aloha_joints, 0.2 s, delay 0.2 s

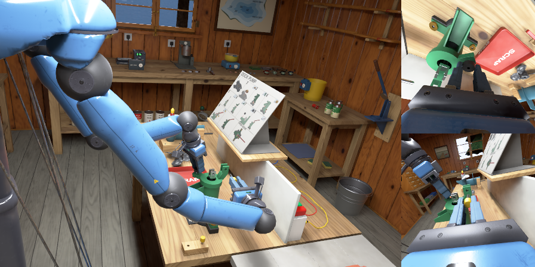R joints 25 28 46 88 -95 74, 607 -220 1016, 34 94 0, 94 -34 0, 16. L joints -33 24 88 -11 -95 31, 566 -51 998, 35 1 -94, -1 100 0, 28. Torso joints 777. Base. Camera -136 -884 1623, 59 70 -40, 79 -60 11
[-0.581, 0.416, 1.536, -0.196, -1.654, 0.540, 0.30, 0.444, 0.493, 0.805, 1.541, -1.665, 1.293, 0.17, 0.777, 0.000, 0.000, 0.000]

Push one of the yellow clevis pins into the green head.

[-0.547, 0.396, 1.556, -0.107, -1.620, 0.290, 0.00, 0.445, 0.493, 0.802, 1.541, -1.665, 1.292, 0.00, 0.777, 0.000, 0.000, 0.000]
